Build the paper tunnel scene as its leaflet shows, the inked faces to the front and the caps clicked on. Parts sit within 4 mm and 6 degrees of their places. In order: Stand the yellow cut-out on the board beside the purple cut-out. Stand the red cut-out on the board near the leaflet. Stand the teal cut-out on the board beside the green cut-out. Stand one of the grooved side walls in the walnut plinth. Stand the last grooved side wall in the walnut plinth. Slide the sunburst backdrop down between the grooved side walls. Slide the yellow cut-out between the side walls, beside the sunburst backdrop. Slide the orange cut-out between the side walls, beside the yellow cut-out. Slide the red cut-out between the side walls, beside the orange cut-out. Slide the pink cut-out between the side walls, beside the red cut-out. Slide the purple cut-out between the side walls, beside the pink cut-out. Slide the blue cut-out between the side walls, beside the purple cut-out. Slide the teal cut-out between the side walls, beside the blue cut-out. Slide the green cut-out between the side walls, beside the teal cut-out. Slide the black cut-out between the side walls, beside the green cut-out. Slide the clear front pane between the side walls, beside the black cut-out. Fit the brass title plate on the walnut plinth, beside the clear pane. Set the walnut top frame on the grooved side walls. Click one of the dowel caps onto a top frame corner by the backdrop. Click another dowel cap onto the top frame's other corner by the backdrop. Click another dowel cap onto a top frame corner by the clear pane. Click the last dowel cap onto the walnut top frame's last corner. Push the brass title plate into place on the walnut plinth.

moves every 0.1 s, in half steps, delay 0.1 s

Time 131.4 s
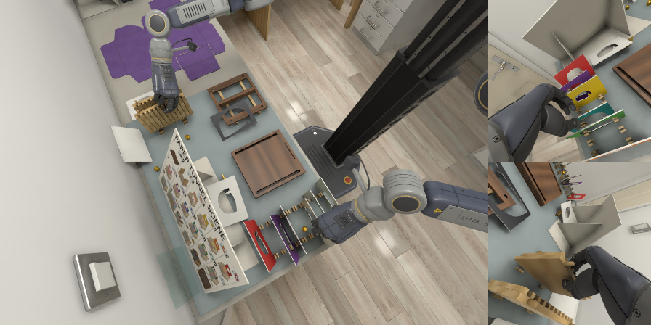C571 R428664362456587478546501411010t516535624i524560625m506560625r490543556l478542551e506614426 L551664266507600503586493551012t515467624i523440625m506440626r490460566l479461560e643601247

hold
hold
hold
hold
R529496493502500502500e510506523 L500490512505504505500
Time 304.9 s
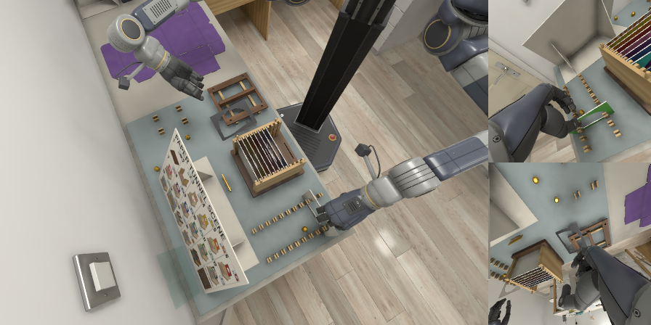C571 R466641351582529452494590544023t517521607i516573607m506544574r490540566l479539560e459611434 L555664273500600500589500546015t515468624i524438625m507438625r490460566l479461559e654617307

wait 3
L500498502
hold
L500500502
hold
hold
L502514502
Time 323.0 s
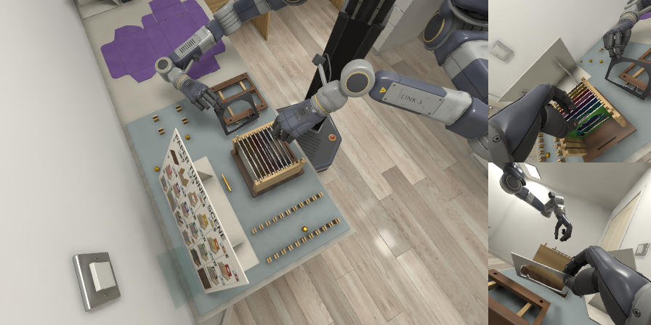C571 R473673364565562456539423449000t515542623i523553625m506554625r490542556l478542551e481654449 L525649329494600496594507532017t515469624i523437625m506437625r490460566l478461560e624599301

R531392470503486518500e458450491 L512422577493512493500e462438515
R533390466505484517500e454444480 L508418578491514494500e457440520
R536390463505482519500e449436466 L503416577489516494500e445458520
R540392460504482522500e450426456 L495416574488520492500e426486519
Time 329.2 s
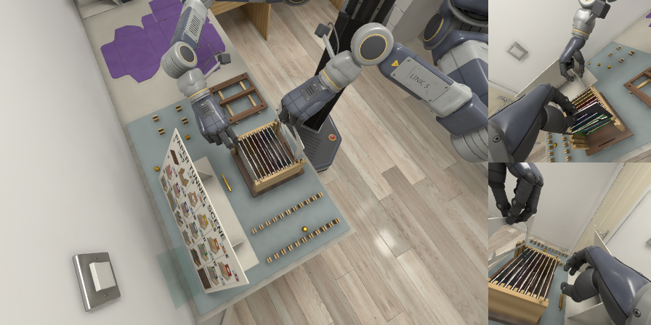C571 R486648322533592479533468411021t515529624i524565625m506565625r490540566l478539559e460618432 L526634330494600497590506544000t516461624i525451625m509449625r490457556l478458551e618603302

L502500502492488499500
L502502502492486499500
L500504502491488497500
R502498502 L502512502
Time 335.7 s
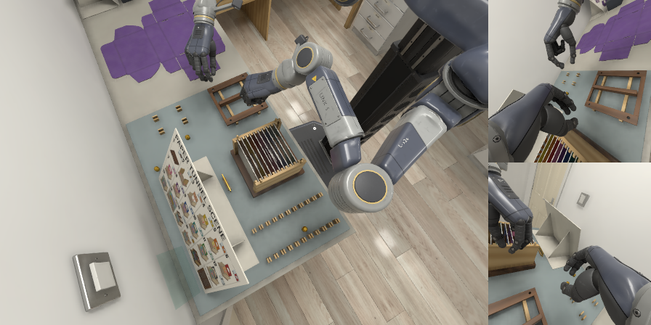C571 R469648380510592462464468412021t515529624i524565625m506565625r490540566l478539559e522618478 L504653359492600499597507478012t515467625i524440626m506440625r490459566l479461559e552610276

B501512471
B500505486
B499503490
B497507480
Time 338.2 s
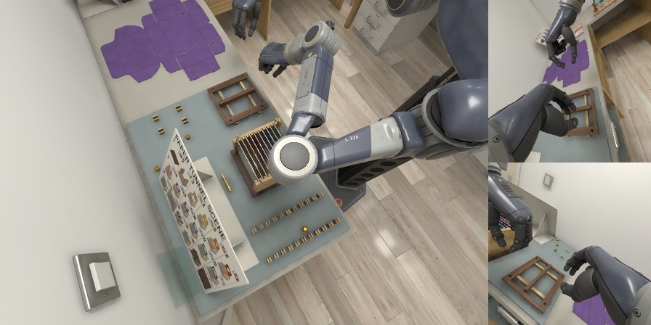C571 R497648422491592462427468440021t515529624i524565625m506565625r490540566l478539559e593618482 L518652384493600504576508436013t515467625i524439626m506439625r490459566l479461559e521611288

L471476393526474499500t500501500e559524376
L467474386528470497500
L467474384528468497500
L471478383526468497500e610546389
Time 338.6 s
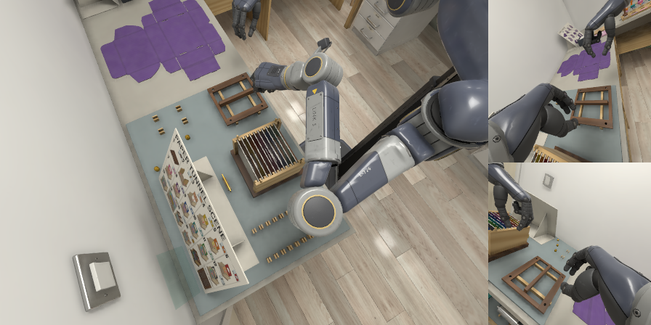C571 R497648421491592462427468440021t515529624i524565625m506565625r490540566l478539559e593618482 L511647363491597520587518454015t515468625i524438626m506438625r490459566l479461559e533617263

L477482382526468499500e625544403
L485488379526470499500e642550420
L490492378526470497500e650556441
L496498377526470497500e658552462
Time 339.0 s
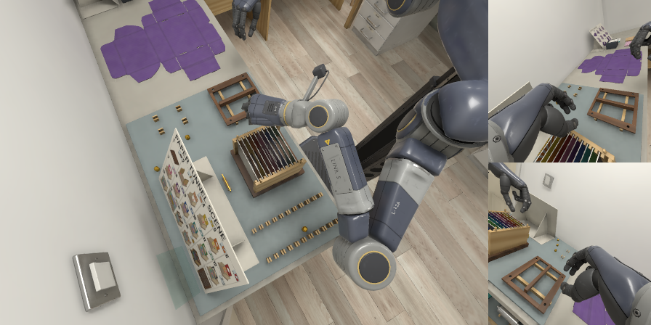C571 R497648421491592462427468440021t515529624i524565625m506565625r490540566l478539559e593618482 L505643339486592537595523480015t515468625i524438626m506438625r490459566l479461559e560627242

L502502376526470497500e659546482
L507506377526470497500e653542503
L508508383524472498500e635536519
L506506408518478499500e592534526
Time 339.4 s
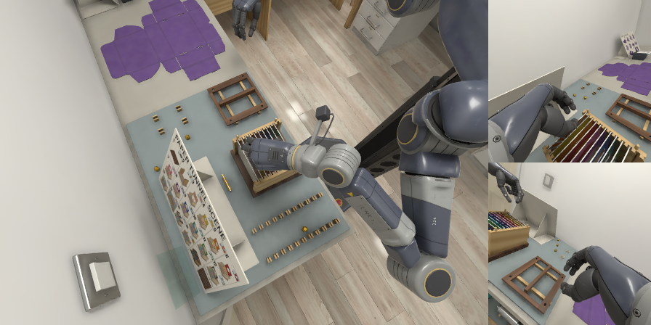C571 R497648421491592462427468440021t515529624i524565625m506565625r490540566l478539559e592618482 L505643312477583551597523507015t515469625i524438626m506438625r490459566l479461559e595638237

L503506435512484500500e541570548
L501506449510488500500e500614579
L501508451510488498500e485612588
L502510445510488498500e482584582
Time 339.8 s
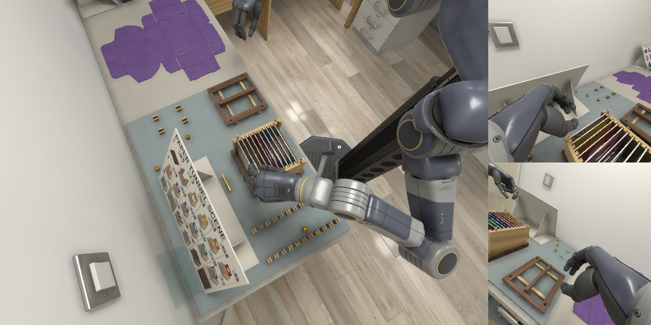C571 R497648421491592462427468440021t515529624i524565625m506565625r490540566l478539559e592618482 L505644296470577557595521522015t515469625i524438626m506438625r490459566l479461559e607654249

L500516419516480499500e483570586
L498522395522474498500e477562585
L494530385526472497500e466548571
L488536384526470497500e459534554
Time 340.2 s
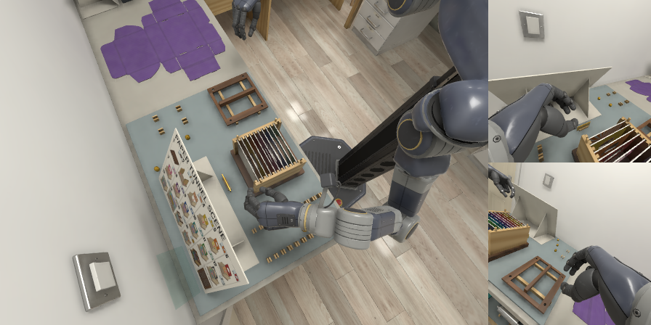C571 R497648421491592462427468440021t515529624i524565625m506565625r490540566l478539559e592618482 L504647279462569561591516538016t515469625i524438626m506438625r490459566l479461559e603671268

L486540387526470497500e458522538
L484540389526470497500e458512524
L484540389526470497500e468502506
L484540389524470498500e481494487
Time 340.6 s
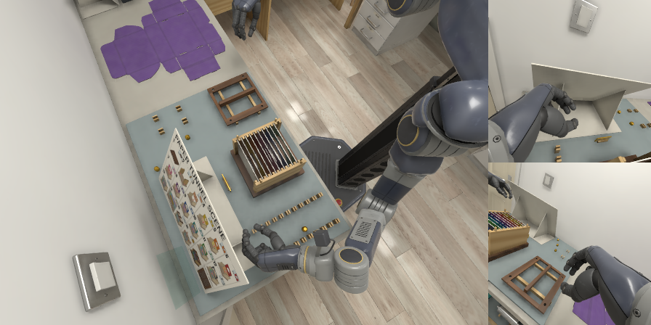C571 R497648421491592462427468440021t515529624i524565625m506565625r490540566l478539559e592618482 L500656255450557565581504559016t515469625i524438626m506438625r490459566l479461559e595676277

L484538387524468500500e489488473
L482538387524468500500
L482538387524468498500
L482538389526468497500
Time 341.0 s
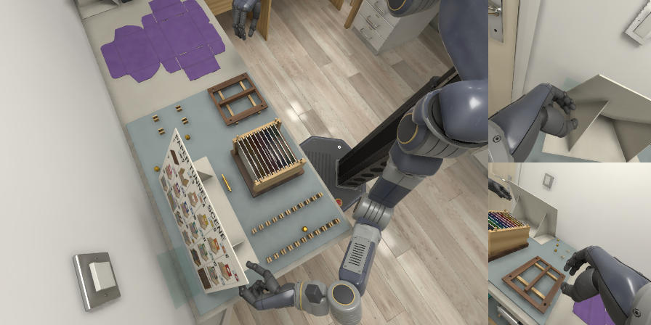C571 R497648421491592462427468440021t515529624i524565625m506565625r490540566l478539559e592618482 L496664231436545562566490575016t515469625i524438626m506438625r490459566l479461559e591674272

L480538390526468497500
L475538393524468498500
L462542401524468498500e470464455
L443546421522470498500
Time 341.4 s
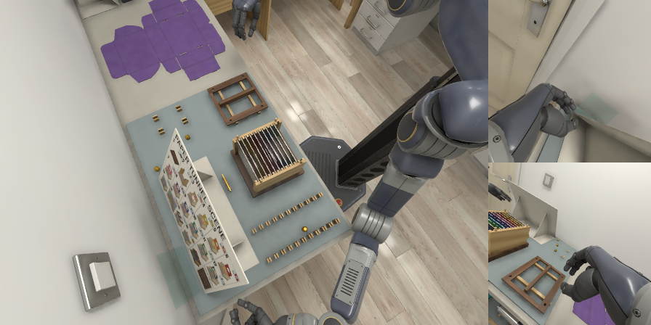C571 R497648421491592462427468440021t515529624i524565625m506565625r490540566l478539559e592618482 L491673207424535555548473584016t515469625i524438626m506438625r490459566l479461559e586668263

L422544461516478499500
L405540503508486501500
L402532530502492500500
L412524540
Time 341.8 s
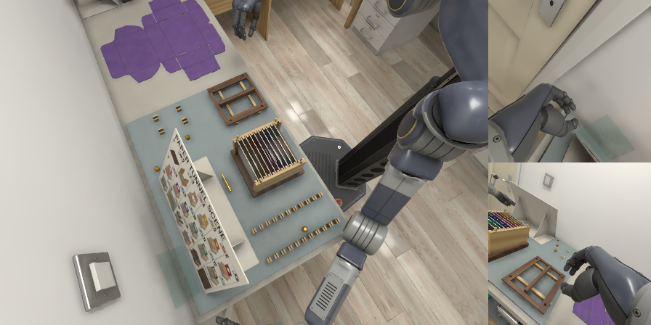C571 R497648421491592462427468440021t515529624i524565625m506565625r490540566l478539559e592618482 L474684198417528547535461585016t515469625i524438626m506438625r490459566l479461559e575662258

L433516536
L456508524
L479502510
L494498503
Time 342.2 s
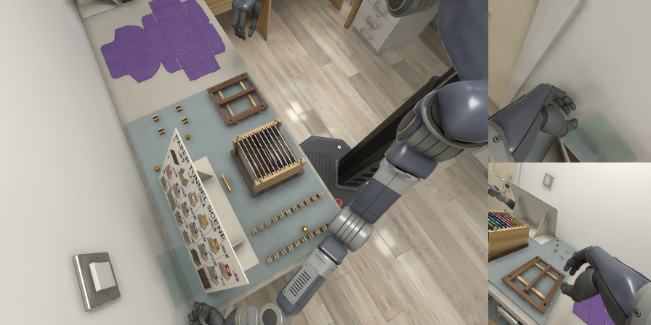C571 R497648421491592462427468440021t515529624i524565625m506565625r490540566l478539559e593618482 L459689205416529546533461586016t515469625i524438626m506438625r490459566l479461559e567660260

hold
hold
hold
hold
L503498504
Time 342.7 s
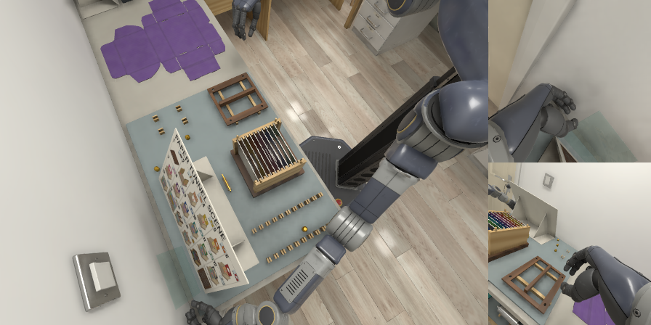C571 R497648421491592462427468440021t515529624i524565625m506565625r490540566l478539559e593618482 L458689205416529546533461586016t515469625i524438626m506438625r490459566l479461559e566659260

hold
hold
L501496504
L493496519498500500500
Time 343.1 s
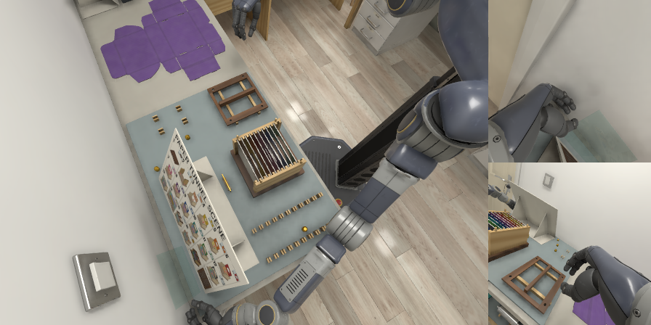C571 R497648421491592462427468440021t515529624i524565625m506565625r490540566l478539559e593618482 L458689206416529546533461586016t515469625i524438626m506438625r490459566l479461559e566660260

L486496533
L484496537
L488496533498500500500
L493498519
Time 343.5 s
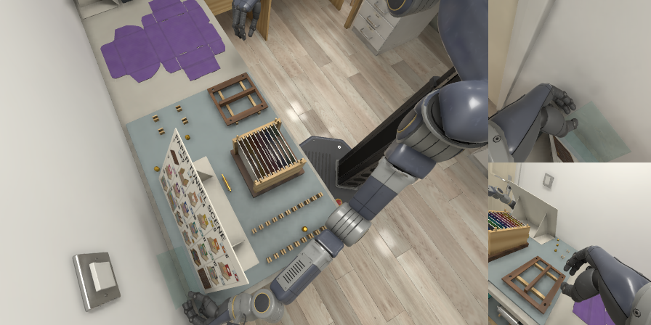C571 R497648421491592462427468440021t515529624i524565625m506565625r490540566l478539559e593618482 L455689212416529545533462586016t515469625i524438626m506438625r490459566l479461559e567662263

hold
hold
L502498500
Lt500495500i500505500m500504500
Lt500494500i500506500m500505500
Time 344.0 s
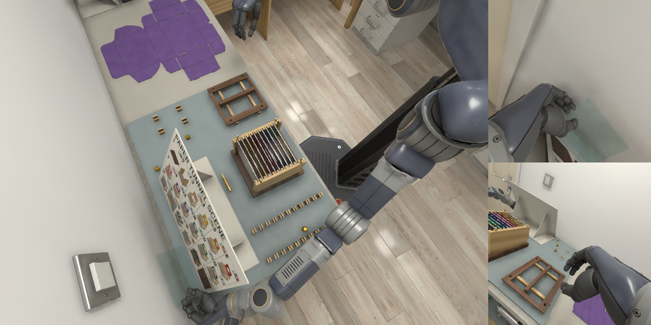C571 R497648421491592462427468440021t515529624i524565625m506565625r490540566l478539559e593618482 L455689214416530545533462587015t515468625i524438626m506438625r490459566l479461559e567663264

Lt500494500i500506500m500505500
Lt500495500i500507500m500505500
Li500504500m500505500
Lt500500499i500501499m500505500
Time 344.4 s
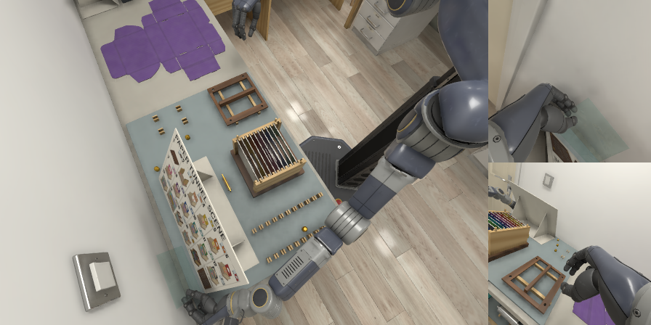C571 R497648421491592462427468440021t515529624i524565625m506565625r490540566l478539559e593618482 L455689214416530545533462587004t515463625i524444627m506445626r490459566l479461559e567663264

Lt501490496i498507497m500503498
Lt502477491i497512495m499507495r500500498l500500498
Lt504467485i496517494m499512492r500500497
Lt505466483i496517493m499514492r500500497l501500497
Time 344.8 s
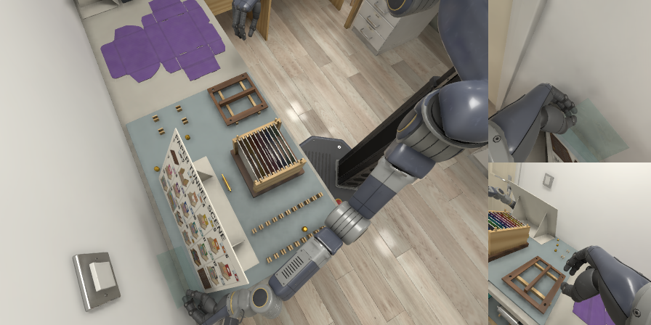C571 R497648421491592462427468440021t515529624i524565625m506565625r490540566l478539559e593618482 L455689214416530545533462586000t515461624i524447625m506447625r490459564l479460558e567663264

Li496518492r500500497
Lr500500497l501500498
Lr500500497l500500498
L502502500500500500500t507468484i501518492m502514492r500500497l500500498
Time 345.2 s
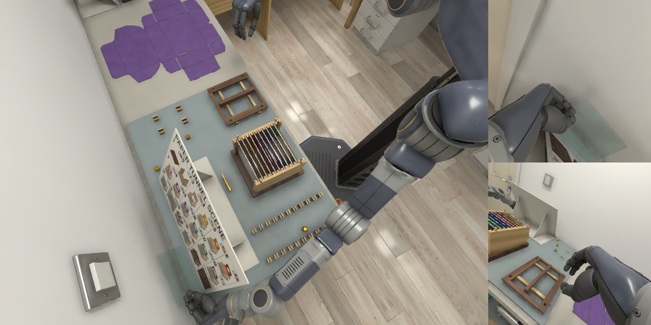C571 R497648421491592462427468440021t515529624i524565625m506565625r490540566l478539559e593618482 L455688214416529546534462586000t512460624i518447625m503447625r490459561l479460555e567663264

Le503498495
Lr500499497l500499498
hold
L502500500
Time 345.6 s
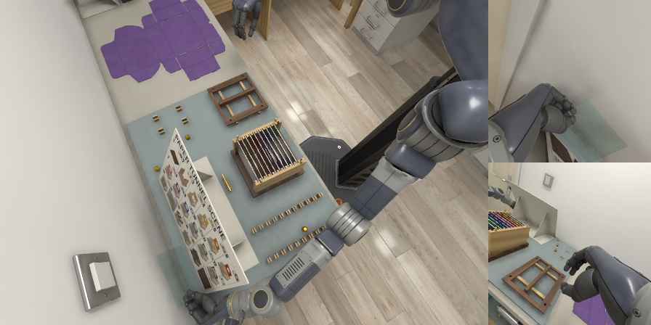C571 R497648421491592462427468440021t515529624i524565625m506565625r490540566l478539559e592618482 L455688214416529546535462586000t513460624i521447625m502447625r490459558l479460553e567662263

L511488496t506468484i499517493r499499499l500499499
L523472494500500500500
L534456488
L542448482
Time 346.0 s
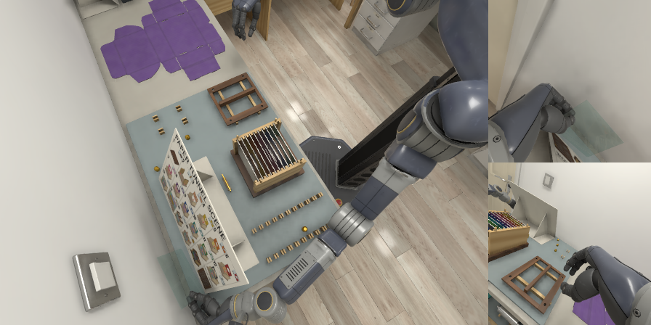C571 R497648421491592462427468440021t515529624i524565625m506565625r490540566l478539559e592618482 L458685213417529547535462586000t511460624i517449625m502447625r490458556l478459552e569663263

L547440481
L551436481
L553436480
L553436480t506468484i502517492m503512493r500499499
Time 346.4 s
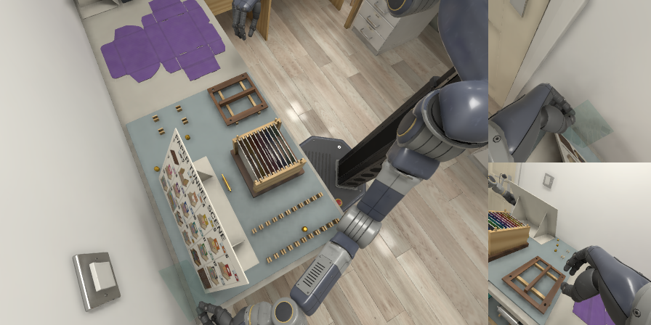C571 R497648421491592462427468440021t515529624i524565625m506565625r490540566l478539559e592618482 L468673209416529546534462586000t512460624i517449625m502449624r490458556l478459551e575665262

L551436481e525492481
L551436481t504468484i500516492m502510494
L552438483i497511494
L550440483t502467483i497509496m499512493
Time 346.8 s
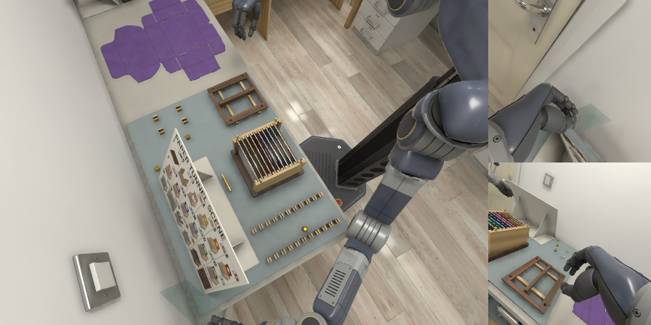C571 R497648421491592462427468440021t515529624i524565625m506565625r490540566l478539559e592618482 L479659204416529546534462586000t514461624i524451624m507448624r490457556l478459551e580664259

L542452484
L530466488i497512495
L515480495
hold
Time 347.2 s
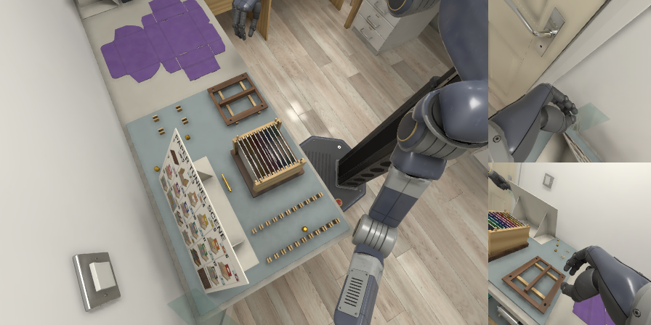C571 R497648421491592462427468440021t515529624i524565625m506565625r490540566l478539559e592618482 L486650201416529546534462586000t514460624i524450625m506448624r490457556l478459551e583662256

L502498502
hold
Rt500502500i500498500m501498500 L503494504
Rt500505499i499498500m500497499r500500499 L501478518498504502500
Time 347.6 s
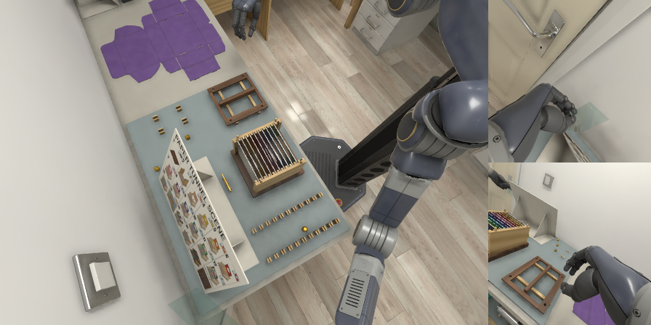C571 R497648421491592462427468440021t515529624i524565625m506565625r490540566l478539559e592618482 L487650201416529546534462586000t514460624i523449625m505448624r490457556l478459551e583661255

Rt500501500i500498500m500499500r500499500 L500458535498508502500
Rt500506499i499497500m500497499r500500499 L499436553497514505500
Rt500499501i500500501m500501500r500500501 L499420565497516505500e500488488
Rt501506499i499497499m500496499r500500499l501500499 L500412571497518505500
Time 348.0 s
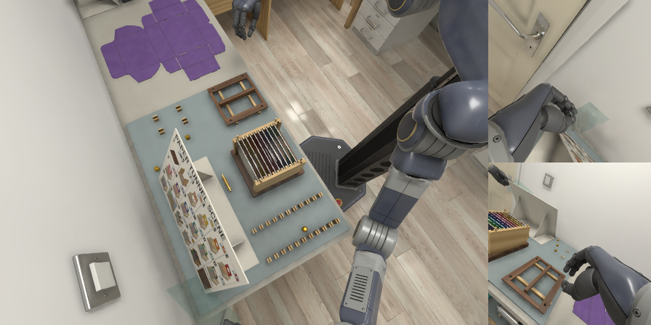C571 R497648421491592462427468440013t515533623i523562625m506562625r490540565l478539559e592618482 L486640210419528552542465584000t514460624i523449625m505448624r490457556l478459551e583661255

Rt500497501i500501500m500501501r500500501l501500500 L501410573495520507500
L500414577495520507500
Rl500500501 L499424575497520507500
Rm500501500e495530493 L499454549
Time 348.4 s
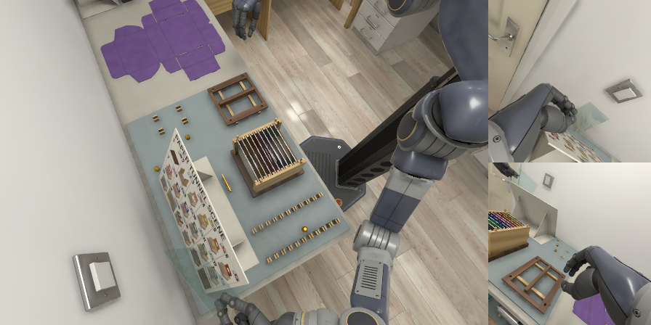C571 R497648421491592462427468440016t515532624i523563625m506562625r490540566l479539559e592618482 L486621227426527561554469578000t514460624i523449625m505448624r490457556l478459551e581657252

Re491558485 L501482516
Re490570479 L502496502500502500500
Re485568474 Lt504468483i497513494m500511494
Re485566470
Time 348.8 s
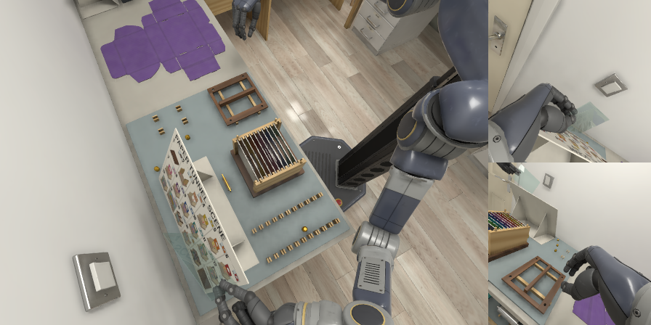C571 R497648421491592462427468440017t515531624i523563625m506563625r490540566l479539560e591628479 L486617231428526564557470576000t514460624i523449625m506448624r490457556l478459551e579655250

Re482562467
Re479560463
Re477556459
Re476552456
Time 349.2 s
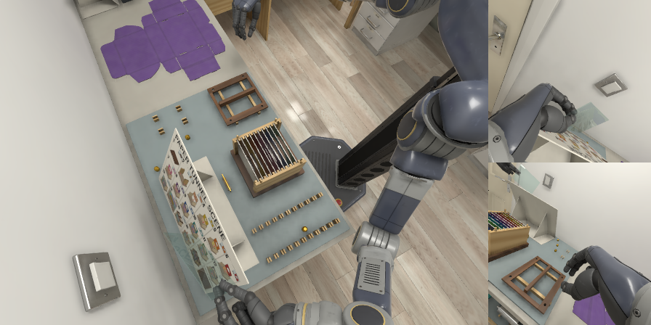C571 R497648421491592462427468440017t515531624i523563625m506563625r490540567l479539560e588642472 L486617231428526564557470576000t514460624i522449625m509448624r490457556l478459551e579655250

R500494490500502500500e472542456 L502488514498504502500m496512493
R496484466501506496500e468520469 L501464551497512505500e495490493
R491470441503512491500 L499442584495520507500e486484490
R485456415502518489500 L497442600495524507500e479484494
